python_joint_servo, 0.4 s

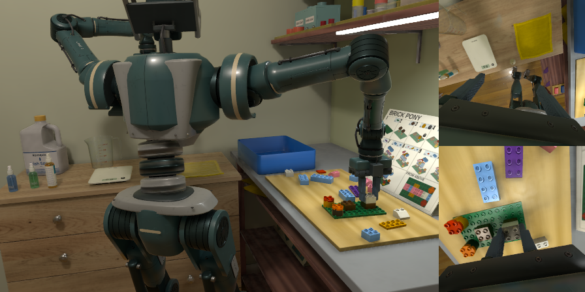R joints 47 111 -90 108 -88 47 -29, 201 -563 55, 0 -1 -100, 42 -91 0, 30. L joints -20 134 40 108 132 -88 41, 380 260 402, 0 0 -100, 0 -100 0, 110. Torso joints 448. Base. Camera -897 -471 465, 92 32 -23, 32 -95 -4
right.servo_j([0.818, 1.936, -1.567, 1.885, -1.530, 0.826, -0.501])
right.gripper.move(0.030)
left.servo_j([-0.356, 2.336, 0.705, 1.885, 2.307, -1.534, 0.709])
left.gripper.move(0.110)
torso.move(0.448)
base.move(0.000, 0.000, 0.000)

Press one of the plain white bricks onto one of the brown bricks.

right.servo_j([0.818, 1.938, -1.566, 1.886, -1.530, 0.827, -0.501])
right.gripper.move(0.040)
left.servo_j([-0.356, 2.336, 0.704, 1.886, 2.306, -1.534, 0.709])
